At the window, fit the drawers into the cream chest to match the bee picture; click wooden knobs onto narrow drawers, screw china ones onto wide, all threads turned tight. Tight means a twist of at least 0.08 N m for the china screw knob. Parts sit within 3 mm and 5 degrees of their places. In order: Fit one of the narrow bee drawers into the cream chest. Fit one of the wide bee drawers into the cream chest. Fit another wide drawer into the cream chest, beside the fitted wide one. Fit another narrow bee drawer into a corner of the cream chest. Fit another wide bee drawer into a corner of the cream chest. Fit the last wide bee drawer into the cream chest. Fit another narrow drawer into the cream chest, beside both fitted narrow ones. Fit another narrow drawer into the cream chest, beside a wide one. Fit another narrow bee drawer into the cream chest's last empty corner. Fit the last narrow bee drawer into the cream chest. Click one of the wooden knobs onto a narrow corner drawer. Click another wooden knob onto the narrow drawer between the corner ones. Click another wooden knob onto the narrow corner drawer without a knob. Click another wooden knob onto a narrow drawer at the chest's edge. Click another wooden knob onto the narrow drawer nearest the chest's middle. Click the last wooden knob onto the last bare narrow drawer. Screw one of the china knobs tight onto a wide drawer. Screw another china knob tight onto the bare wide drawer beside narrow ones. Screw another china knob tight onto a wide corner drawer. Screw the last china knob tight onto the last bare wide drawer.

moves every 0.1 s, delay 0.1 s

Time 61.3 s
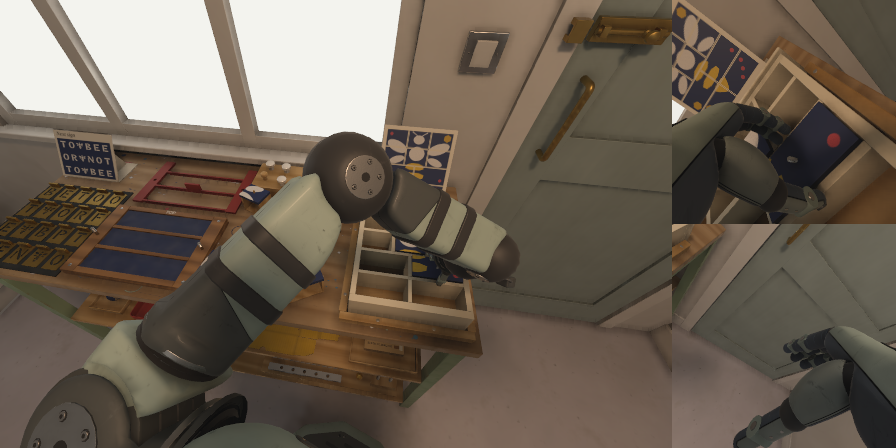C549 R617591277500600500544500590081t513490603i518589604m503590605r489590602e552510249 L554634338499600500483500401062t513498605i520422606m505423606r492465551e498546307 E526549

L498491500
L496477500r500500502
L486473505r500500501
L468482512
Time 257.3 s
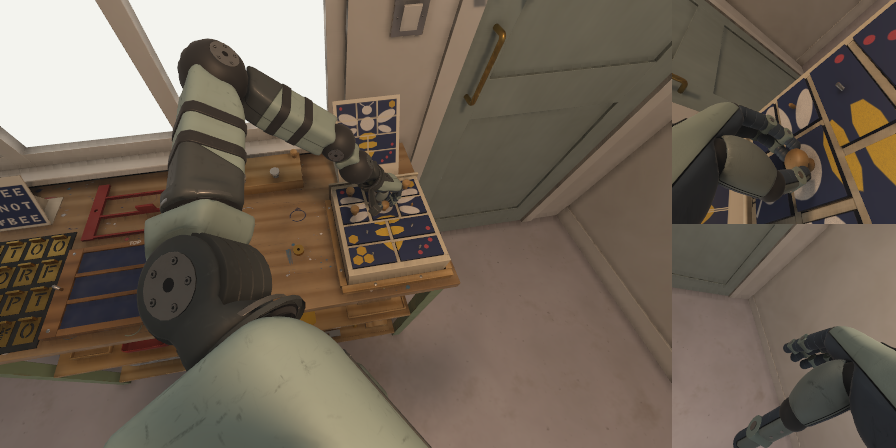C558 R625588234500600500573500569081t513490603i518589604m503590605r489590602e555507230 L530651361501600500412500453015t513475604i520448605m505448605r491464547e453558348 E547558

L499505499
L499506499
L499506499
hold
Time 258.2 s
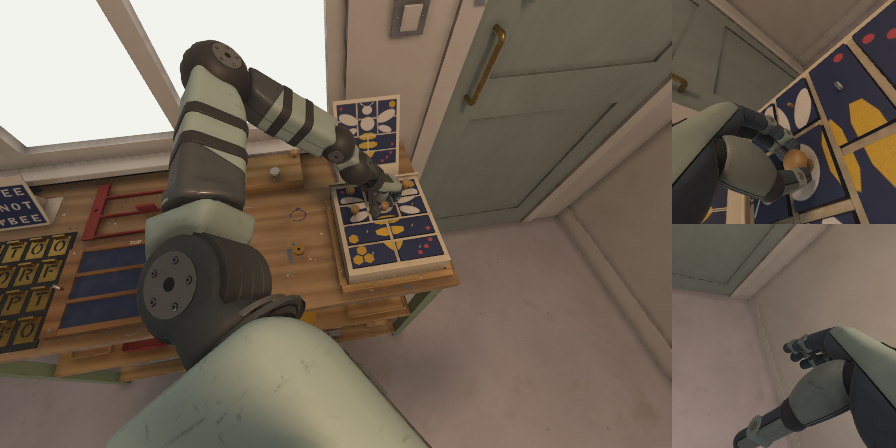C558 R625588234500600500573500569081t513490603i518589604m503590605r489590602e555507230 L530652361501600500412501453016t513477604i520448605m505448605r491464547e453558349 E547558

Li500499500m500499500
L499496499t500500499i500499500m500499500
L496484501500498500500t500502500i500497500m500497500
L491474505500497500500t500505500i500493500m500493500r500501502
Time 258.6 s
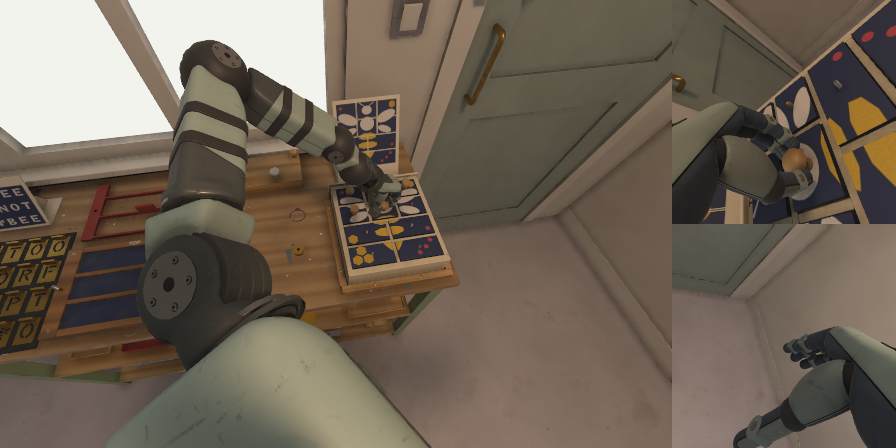C558 R625588233500600500573500569081t513490603i518589604m503590605r489590602e555507230 L529651361500600500412500453020t513478604i520446605m505446605r491464547e452557348 E547558

L476479514500494500500i500493500r500501504
L462491522500492501500t500503500i500495500r500502505e462507492
L454499527500489501500t500501500r500501505
L454500528500488500500r500501504
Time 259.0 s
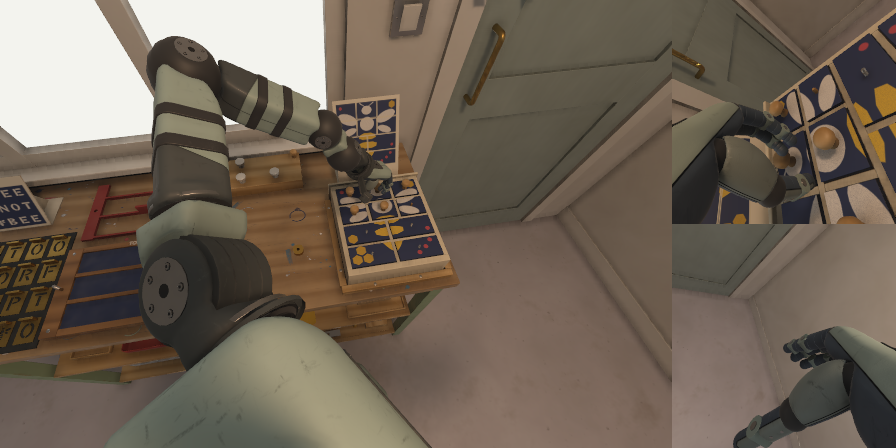C558 R625588234500600500573500569081t513490603i518589604m503590605r489590602e555507230 L521645367500600500416500446030t513482604i520439605m505440605r491466551e441557346 E547558

L455501528500487500500r500500503
L456500527501486501500
L456499526501486501500
L456499526500486501500
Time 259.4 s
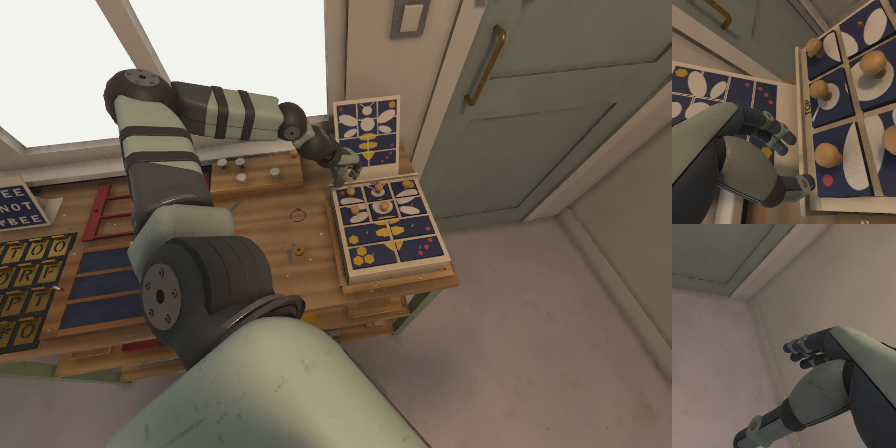C558 R625589234500600500573500569081t513490603i518589604m503590605r489590602e556507230 L502646379500600500427500432031t513483604i520439605m505439605r491466555e426565340 E547558

L456500528500485501500
L459499530501485501500
L463499534501485501500
L468498539500486501500
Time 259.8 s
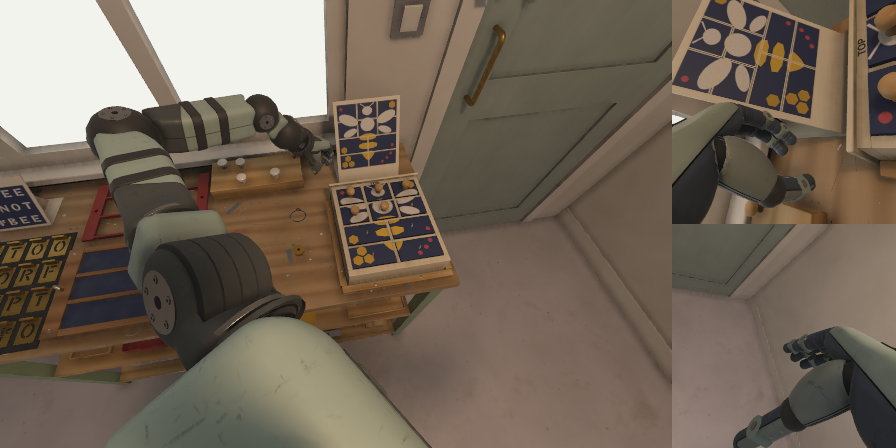C558 R625589234500600500573500569081t513490603i518589604m503590605r489590602e556507230 L485646391500600500443500418031t513483604i520439605m505439605r491466555e417575334 E547558

L470498542500486501500
L471498542501487500500
L470500541501489500500
L472502538501490501500
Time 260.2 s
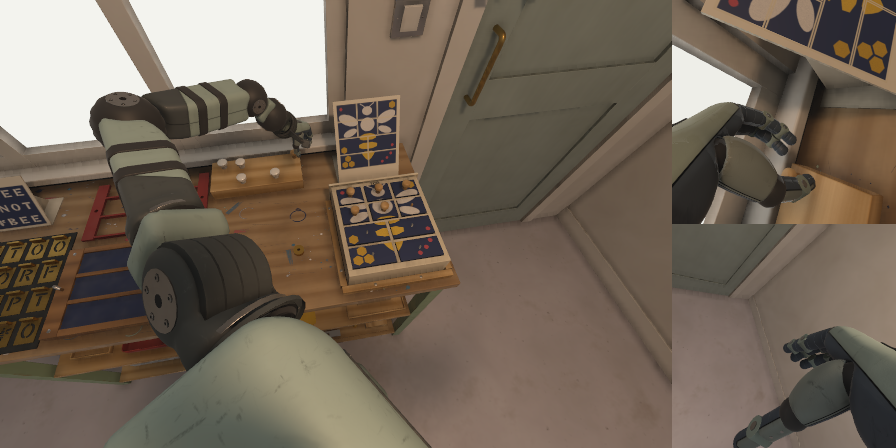C558 R625589234500600500573500569081t513490603i518589604m503590605r489590602e556507230 L472646408499600499460499408031t513483604i520439605m505439605r491466555e421569337 E547558

L481510524501493501500
L492518510501495500500
L498514501
hold
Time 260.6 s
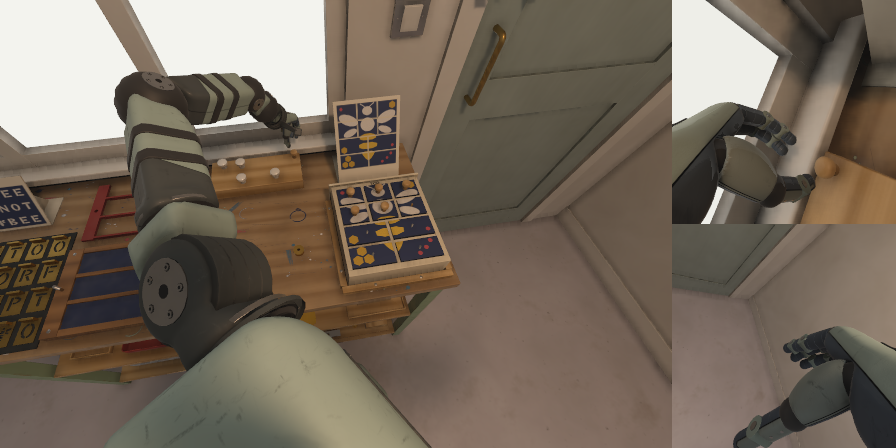C558 R625589233500600500573500569081t513490603i518589604m503590605r489590602e556507230 L464651420499600499470499405031t513483604i520439605m505439605r491466555e430566342 E547558

hold
hold
L499499498
hold
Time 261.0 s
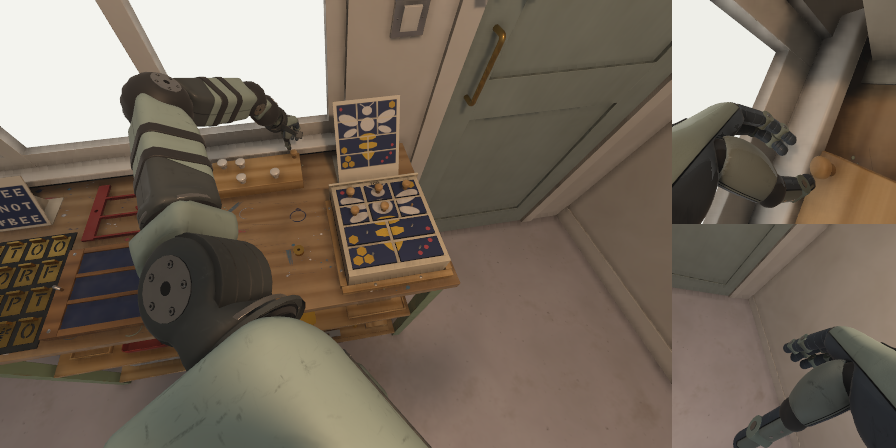C558 R625589233500600500573500569081t513490603i518589604m503590605r489590602e556507230 L464652420499600499471499404031t513483604i520439605m505439605r491466555e431566343 E547558

hold
L500499497
hold
hold
hold
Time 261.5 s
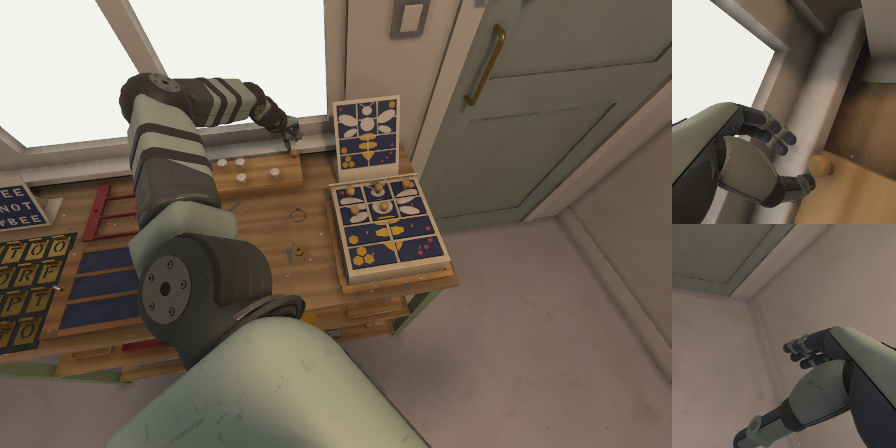C558 R625589233500600500573500569081t513490603i518589604m503590605r489590602e556507230 L464652420499600499471499404031t513483604i520439605m505439605r491466555e430566342 E547558

L500508498
L501517497501500499500
L501521497
L501516498
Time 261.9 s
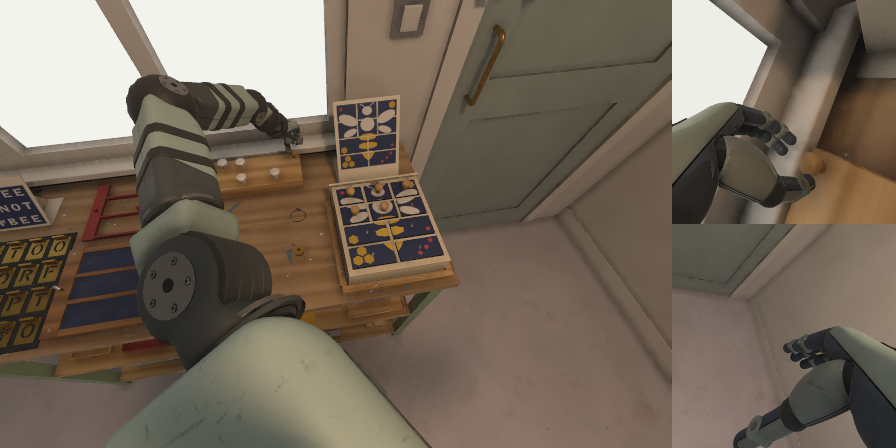C558 R625589233500600500573500569081t513490603i518589604m503590605r489590602e556507230 L464657419500600500471500404031t513483604i520439605m505439605r491466555e432567343 E547558

L500509498
L500502498
hold
hold
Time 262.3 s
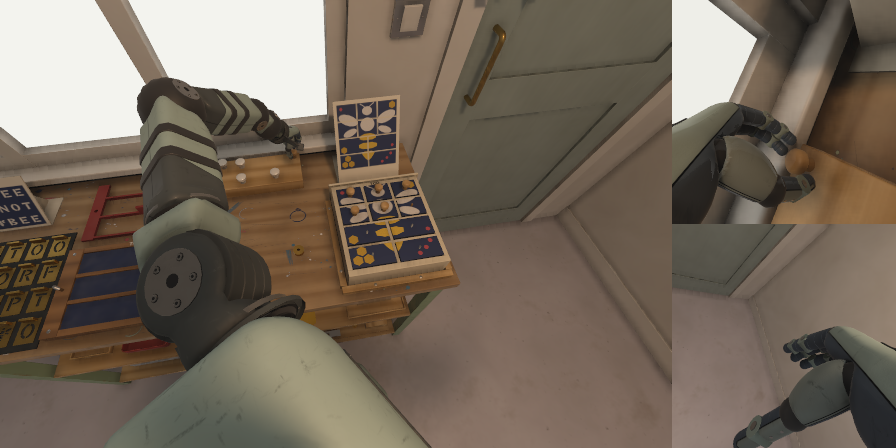C558 R625589233500600500573500569081t513490603i518589604m503590605r489590602e556507230 L464661419500600500471500404031t513483604i520439605m505439605r491466555e434569344 E547558

hold
hold
L500498499
hold
L500498499
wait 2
Lt500499500m501501500
Lt500495500i500504500m501504500
Li500507500
Lt500496500i500504500m500504500
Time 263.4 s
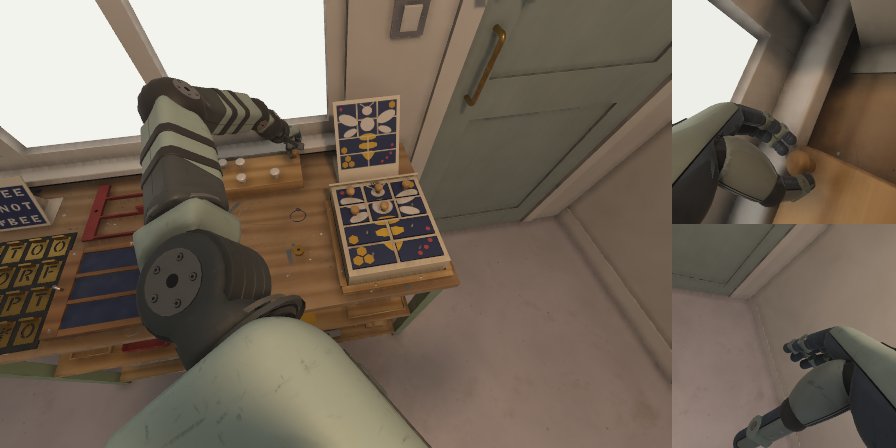C558 R625589233500600500573500569081t513490603i518589604m503590605r489590602e556507230 L464661419500600500471500404029t513482604i520439605m506440605r491466555e434569344 E547558

Lt500496500i500504500m500504500
Li500504500m500504500
Lt500496500m500504500
Lt500495499i500501500m499502499
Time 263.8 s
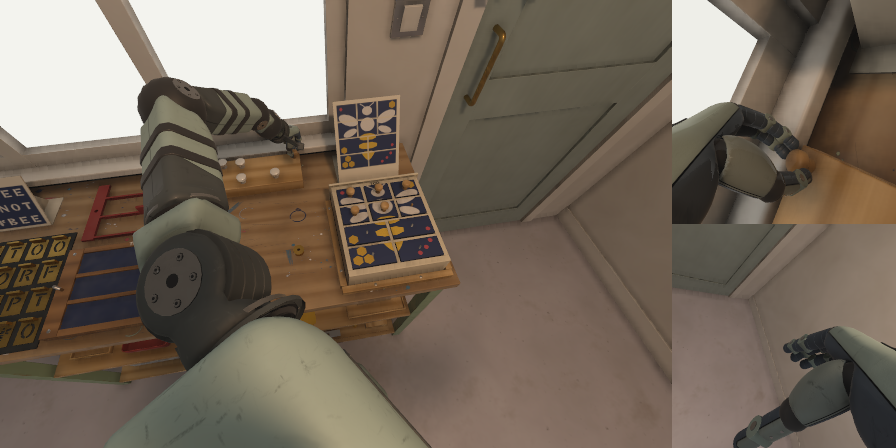C558 R625589233500600500573500569081t513490603i518589604m503590605r489590602e556507230 L464661419500600500471500404019t513477604i520446605m506445605r491466555e434569344 E547558

Lt502482494i499506498m499507497r500500498
Lt503473488i498511495m499512494
L500496498t502476490i498511496r500500497
L500484498i498513496m500513495
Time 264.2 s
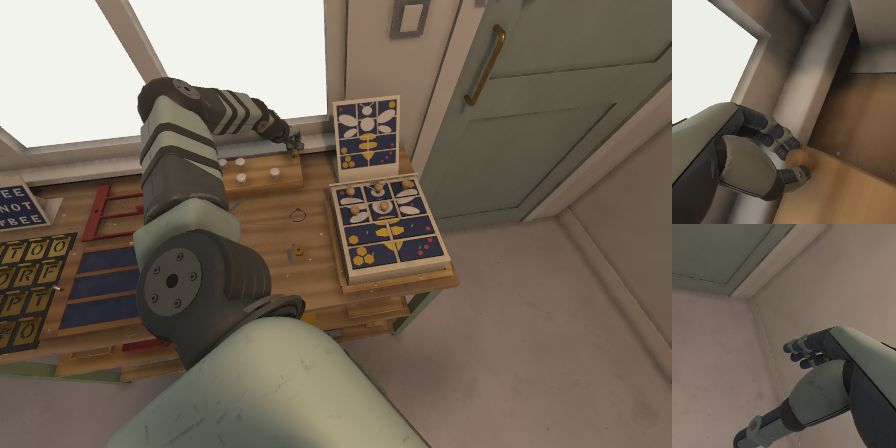C558 R625589233500600500573500569081t513490603i518589604m503590605r489590602e556507230 L464661419500600500471500404015t513474604i520446605m505446605r491466554e434569344 E547558

L500469498r500500498e485493493
L503457493t501479492i499513496r500500498e477493488
L509454484t501481493i499511496r500500498e475497486
L520468470t502483494i499509497m499511495r500500498e477504486
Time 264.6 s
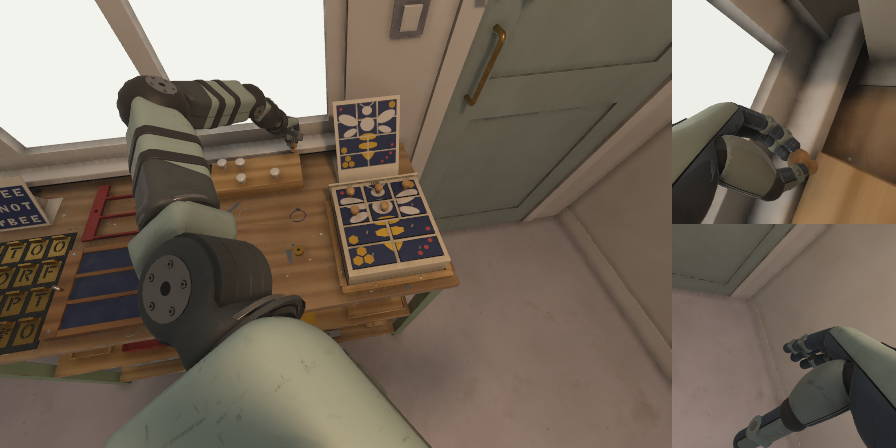C558 R625589233500600500573500569081t513490603i518589604m503590605r489590602e556507229 L465650418500600500471500404013t513472603i520448605m505446606r491466551e428567341 E547558

L529486457t502487496m499508497r500499498e482511489
L533496451t499513505i501493503m500493504r500500505e489511493
L533498453
L522499469
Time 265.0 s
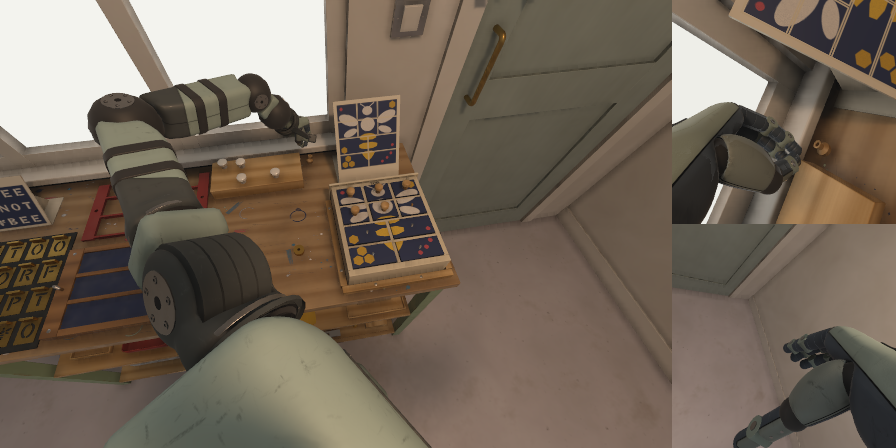C558 R625588234500600500573500569081t513490603i518589604m503590605r489590602e556507230 L477642401500600501471501404001t513466602i520451604m505452604r492466552e419571336 E547558

L509499487r500500502
hold
hold
hold
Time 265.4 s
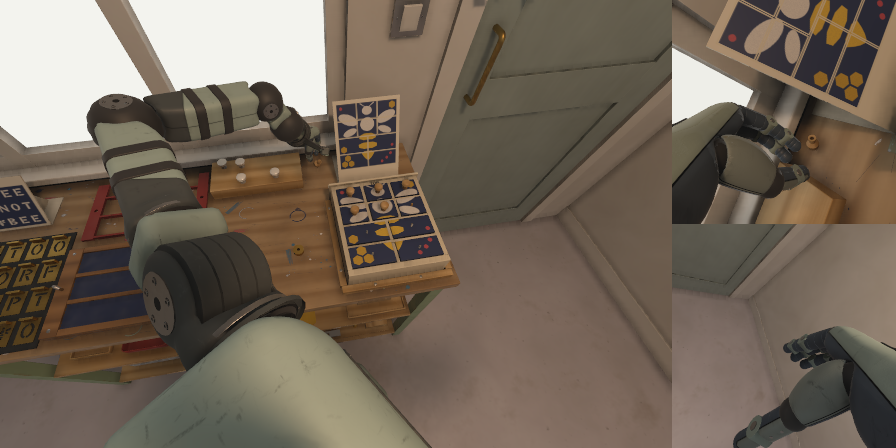C558 R625588234500600500573500569081t513490603i518589604m503590605r489590602e555507230 L481642396500600501471500404013t512474605i520448606m505449606r492466555e419570336 E547558

L500498498
hold
hold
hold
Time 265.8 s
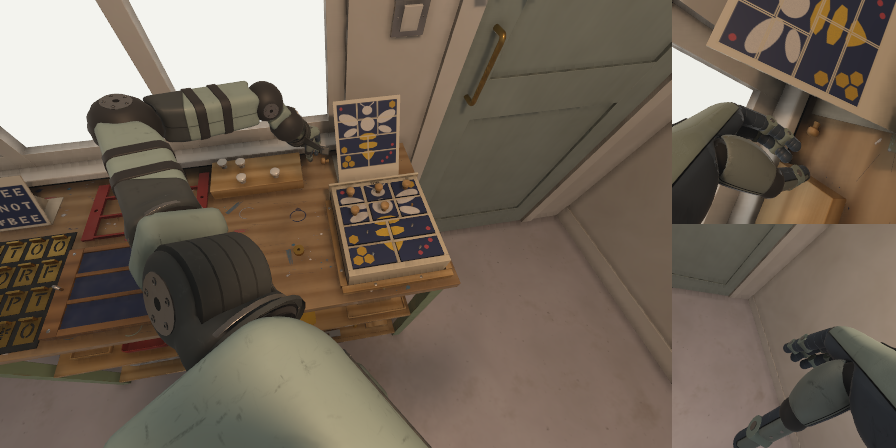C558 R625588234500600500573500569081t513490603i518589604m503590605r489590602e556507230 L481642396500600500471500404013t512474605i520448606m505448606r492466555e419570336 E547558

hold
hold
hold
Lt500505501i499493502m500504496
Lt500517502i498480502m499513484
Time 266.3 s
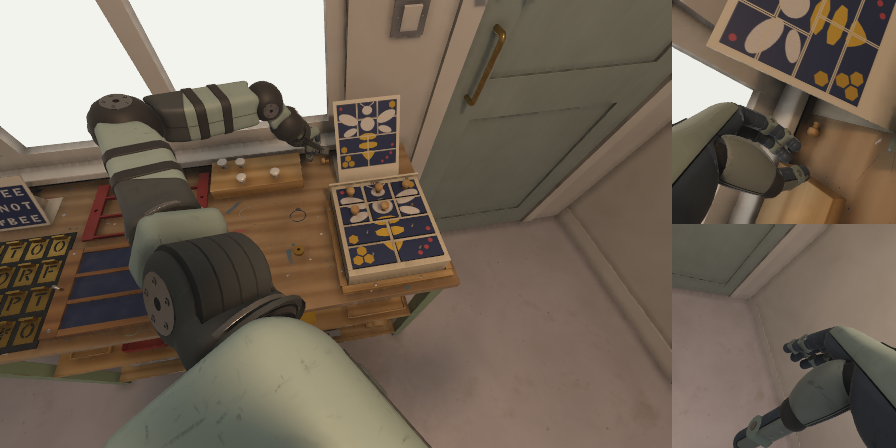C558 R625588234500600500573500569081t513490603i518589604m503590605r489590602e556507230 L481642396500600500471500404013t512474605i520448606m505448606r492466555e419570336 E547558

Lt500529500i496471500m500514470
Lt501531498i497472497m501510467
Li495482496m502503476
Li496492497m500501489
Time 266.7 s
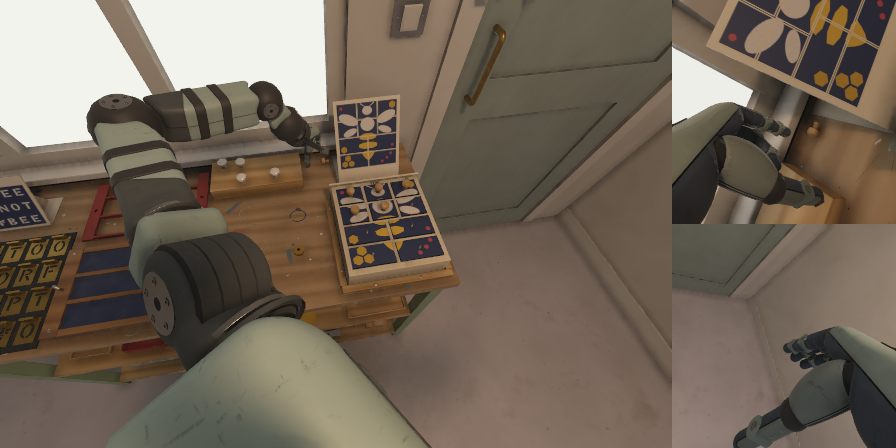C558 R625588234500600500573500569081t513490603i518589604m503590605r489590602e556507230 L481642396500600500471500404051t513503605i516416606m505464572r492466555e419570336 E547558

Lm500500495
Lm500499497
Lt500501500
L499500500501499499500t500495501i500507502
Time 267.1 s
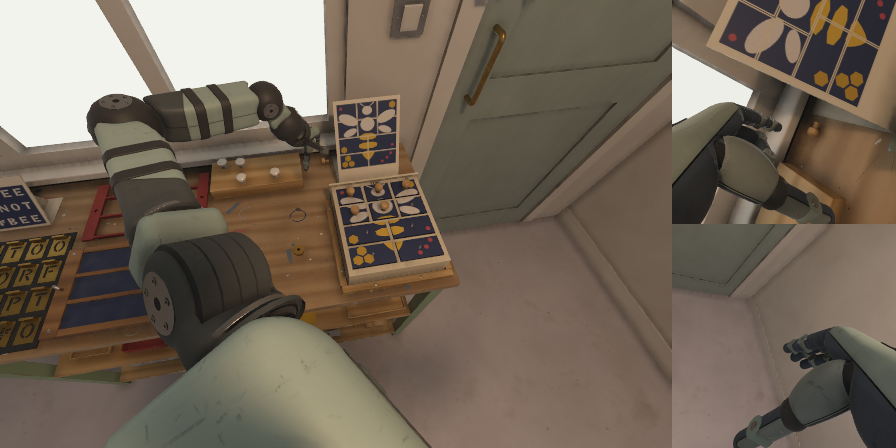C558 R625588234500600500573500569081t513490603i518589604m503590605r489590602e556507230 L481642396500600500471500404060t513510603i513411604m505464563r492466555e419570336 E547558

L497504507501496496500t500491501i500510502m500500499
L494509514500492491500t500488501i500512501
L493511517501489487500t500490500i500511500
L493512517502487485500i500511499
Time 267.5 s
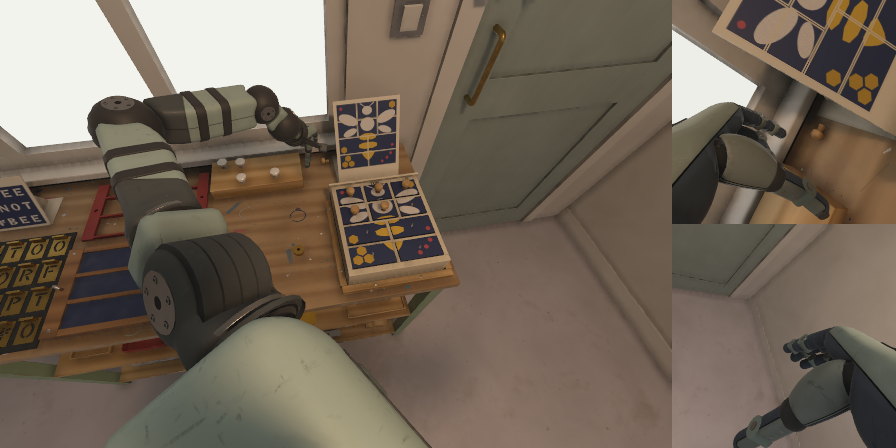C558 R625588234500600500573500569081t513490603i518589604m503590605r489590602e555507230 L480644400508600501479503402045t513501605i513423606m505463562r492466555e419571336 E547558

L493511517503487484500i500511500
L493511516504486484500t499497498i499511500
L493511515505486484500t500494499i500505500
L493511516506486484500t500491500i500505500
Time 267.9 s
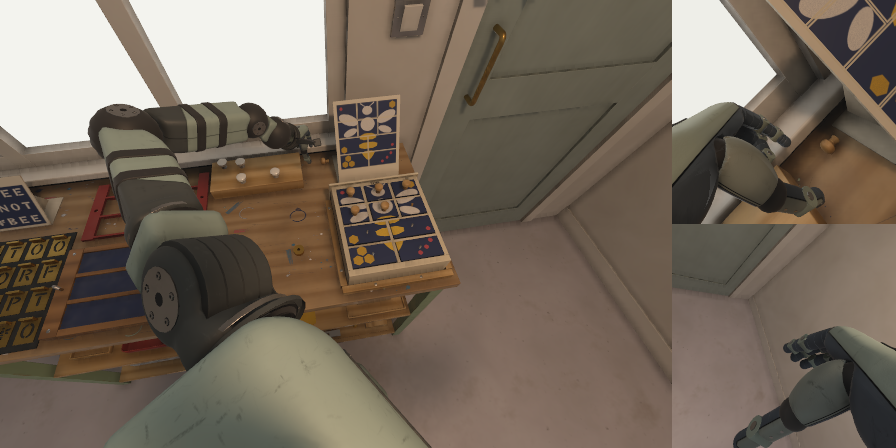C558 R625588234500600500573500569081t513490603i518589604m503590605r489590602e556507230 L478649408530595508499509400032t513495604i512436605m505463562r492466555e418573335 E547558

L494513516506486485500t500489500
L497515516507487487500t500497500i500503500
L503516513506491490500t501486498i502515496m500500498r500500499
L507516508504495494500t500499500i500501500m499500500r500500501
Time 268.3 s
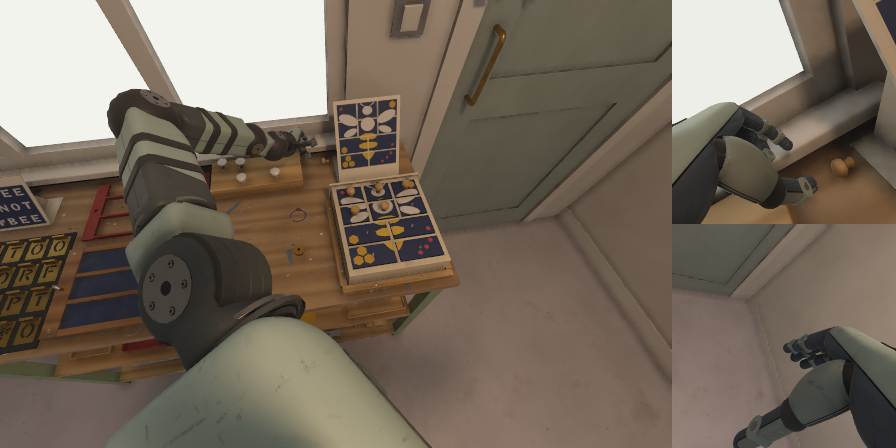C558 R625588234500600500573500569081t513490603i518589604m503590605r489590602e556507230 L477655416545586522520515403021t513486604i513440605m505463562r492466555e425570340 E547558

L506510504502498497500t499497501m500500501
Lt500493499i500503500m500500501r500500499
Lt499499500i499497500r500500499
Lt500501500r501500500
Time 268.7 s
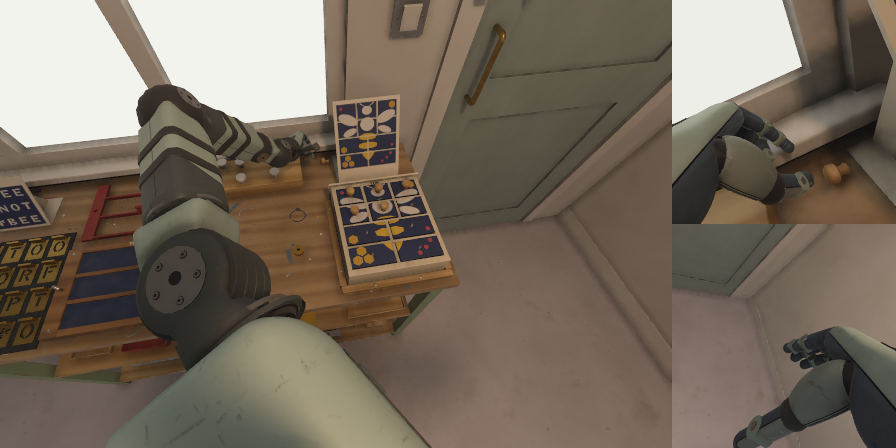C558 R625588233500600500573500569081t513490603i518589604m503590605r489590602e555507229 L478659418548584526524516404011t513478604i513445605m505464562r492466555e433571344 E547558

Li499495501r500500501
hold
L502502499
L505509500500499500500
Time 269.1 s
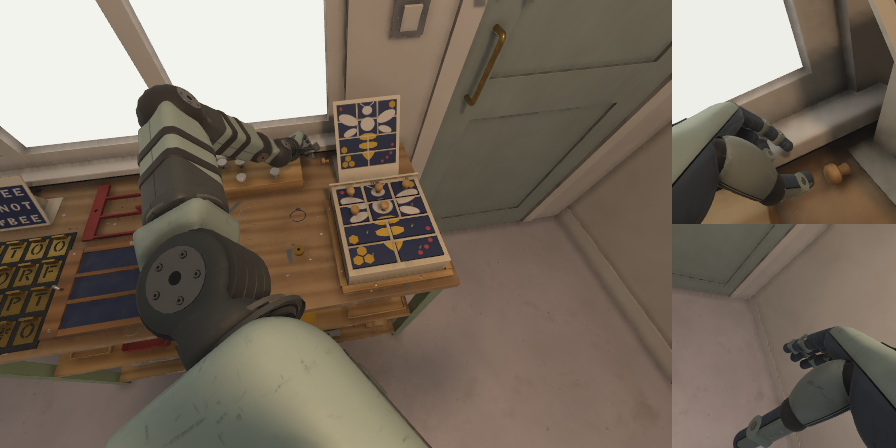C558 R625588234500600500573500569081t513490603i518589604m503590605r489590602e556507230 L479659418548584526524516404016t513481604i512440605m505463562r492466556e433571344 E547558

L508514501
L510516502
L510516503499500499500
L509513502
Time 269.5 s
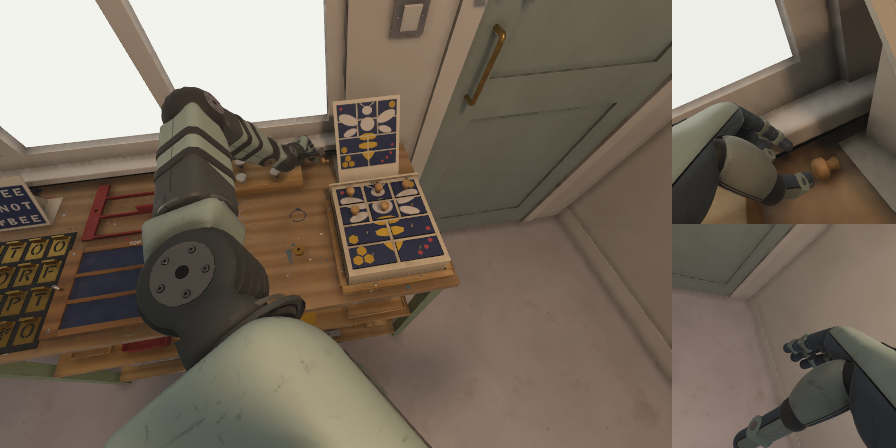C558 R625588234500600500573500569081t513490603i518589604m503590605r489590602e555507230 L482665419548584526524515404016t513481604i512440605m505464562r492466556e440574346 E547558

L506509501
hold
hold
hold
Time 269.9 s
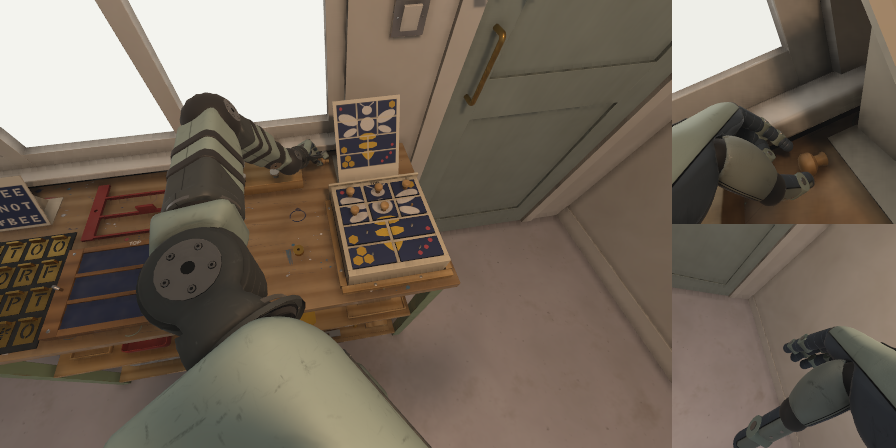C558 R625588233500600500573500569081t513490603i518589604m503590605r489590602e555507230 L484669420548584525525514404016t513481604i512440605m505464562r492466556e445577347 E547558

L500500499
L501501499501499501500
L502503499
L503503499
L503503500
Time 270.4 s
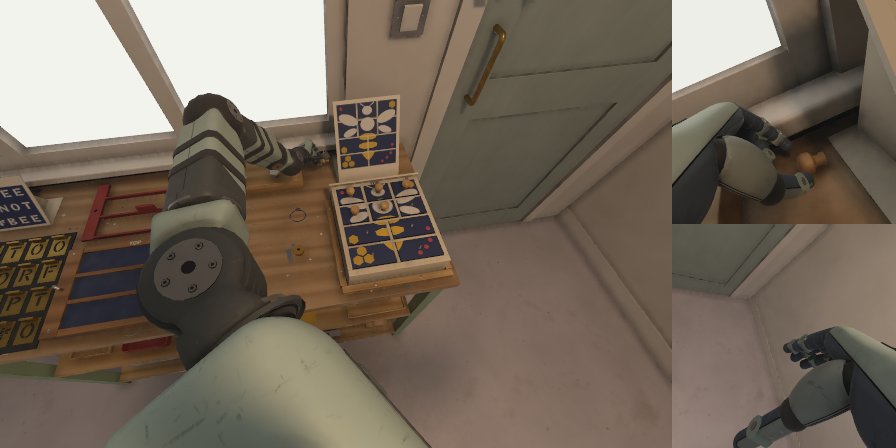C558 R625588233500600500573500569081t513490603i518589604m503590605r489590602e555507230 L484670420547584526525515404016t513481604i512440605m505463562r492466556e446578348 E547558

L503503500
L502504500
L502503500
L501502500
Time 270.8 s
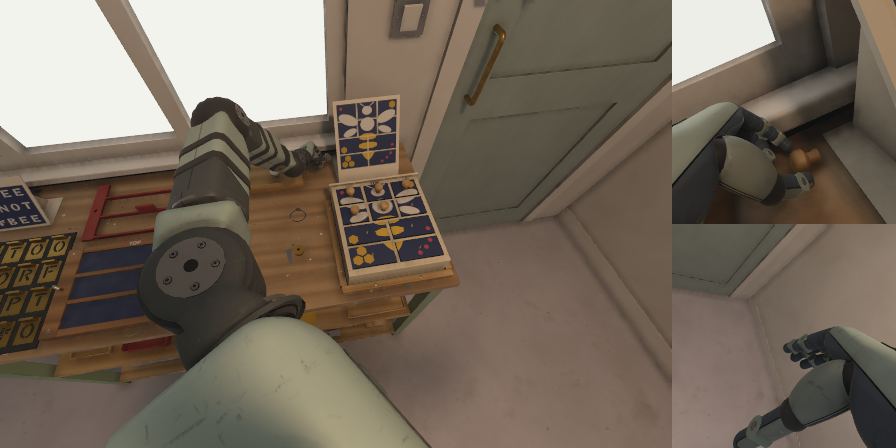C558 R625588233500600500573500569081t513490603i518589604m503590605r489590602e555507230 L485672420547584526525515404016t513481604i512441605m505464562r492466556e448580348 E547558

L501501500
Li500499500
hold
hold
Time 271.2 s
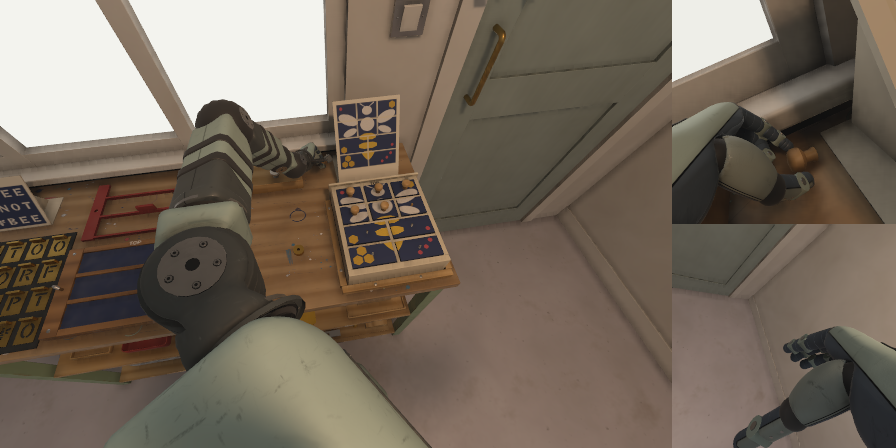C558 R625588234500600500573500569081t513490603i518589604m503590605r489590602e555507230 L486673421547584526526516405016t513481604i513441605m505464562r492466556e449581348 E547558

Lt500497500i500504500
L501499500t500495500i500505500
hold
Lt500499500
L500499498t501491498i502511497m500500499r500500499
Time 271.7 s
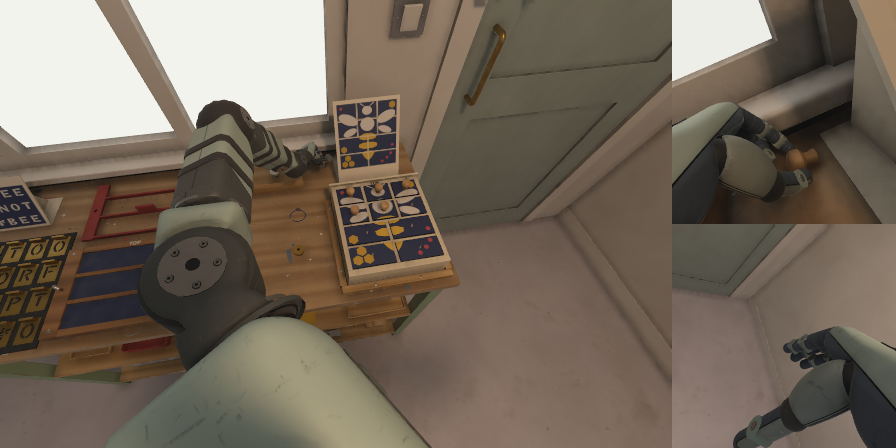C558 R625588234500600500573500569081t513490603i518589604m503590605r489590602e555507230 L486673421547584526525515405011t513478604i513445606m505464562r492466556e449581348 E547558

Lt501482494i503519493m500500497r500500497
Lt502479493i503520492
Lt502481494i503518493m500500497
Lt502483495i503517494m500500497r500500498
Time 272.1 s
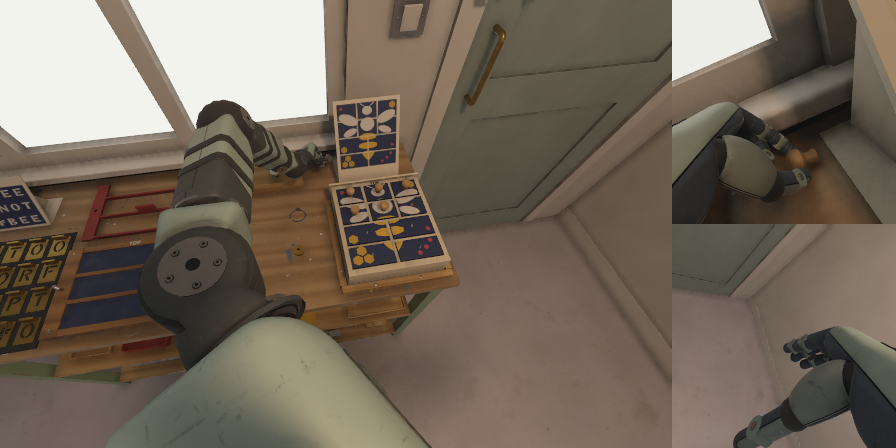C558 R625588233500600500573500569081t513490603i518589604m503590605r489590602e555507230 L486673421547584526525515405008t513476604i513447605m505463560r492466553e449581348 E547558

Lt502484495i503515495r500500498
Lt501486496i502514496m500500497r500500498
Lt501487496i501512496r500500498
Lt501488497i501512496m500500498r500500498
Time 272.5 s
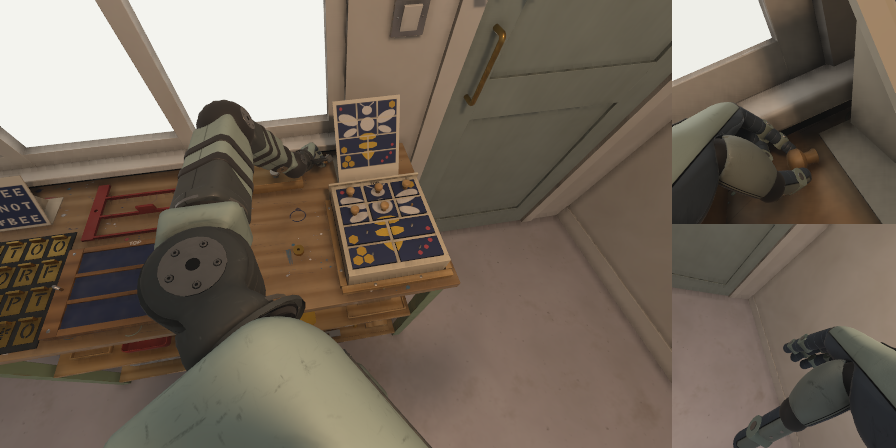C558 R625588233500600500573500569081t513490603i518589604m503590605r489590602e555507230 L486673421547584526525515405009t513476604i513447605m505463556r492466551e450581348 E547558

Lt501490498i501510497m500500498r500499498
Lt501491498i501509498r500499498
Lt501492498i501508498m500499498
Lt501493498i501507498r500499499
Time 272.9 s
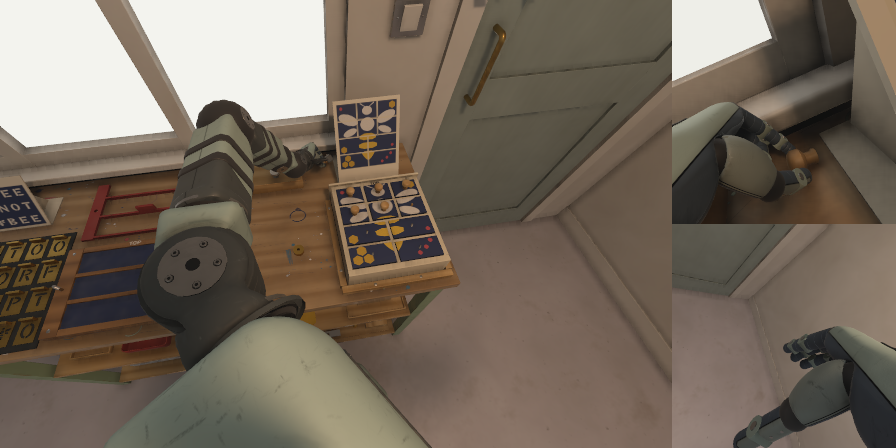C558 R625588233500600500573500569081t513490603i518589604m503590605r489590602e555507230 L486673421547584526525515405009t513477604i513447606m506463554r492465548e449581348 E547558

L497495496t501495499i501505499m500499500
L493487493t501496499i501504499m500500502r500500501
L489476489i501505499
L486468486t500495499m500501502r500500502
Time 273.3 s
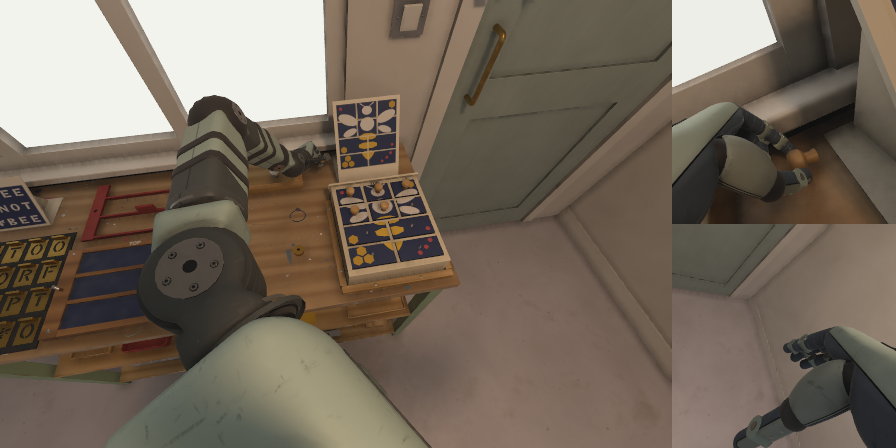C558 R625588233500600500573500569081t513490603i518589604m503590605r489590602e555507229 L483668419547584526525515405010t513477604i513446606m506463554r492465548e444576347 E547558

L488467486499502504500
L493471489497507510500
L496476492495511516500
L496481493494513521500e492485496
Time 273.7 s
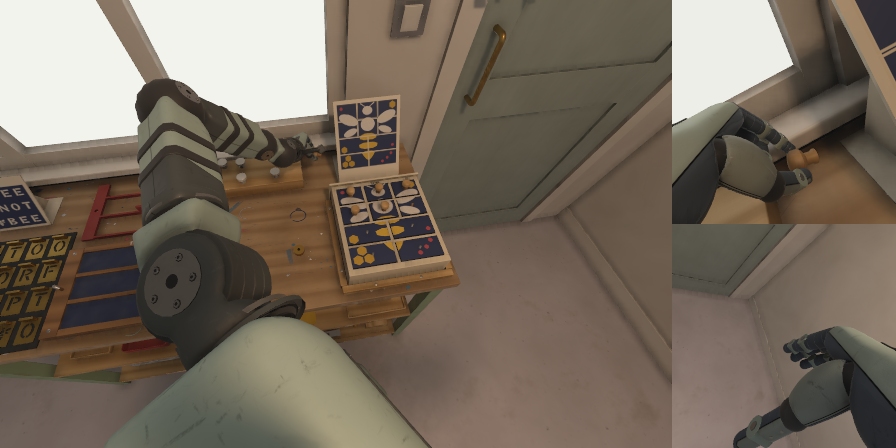C558 R625588234500600500573500569081t513490603i518589604m503590605r489590602e556507230 L480658415541589521518515403010t513477604i513446606m506463555r492465550e434569344 E547558

L496485493495514523500
L495488492496514524500
L494490492498514524500t500496499i500504498m500500501r500501501
L493493491499515524500
